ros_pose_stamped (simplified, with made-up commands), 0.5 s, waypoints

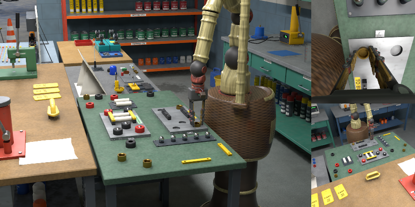R 172 269 36, 0 -1 -100, 82 57 -1, 36. Base. Camera -363 2380 832, 32 -90 -31, -94 -34 0
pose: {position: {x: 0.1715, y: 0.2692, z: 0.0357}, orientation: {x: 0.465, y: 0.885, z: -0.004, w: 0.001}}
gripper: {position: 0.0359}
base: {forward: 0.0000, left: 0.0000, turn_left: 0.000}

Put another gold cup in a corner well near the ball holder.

pose: {position: {x: 0.1718, y: 0.2689, z: 0.0352}, orientation: {x: 0.465, y: 0.885, z: -0.005, w: 0.001}}
gripper: {position: 0.0490}
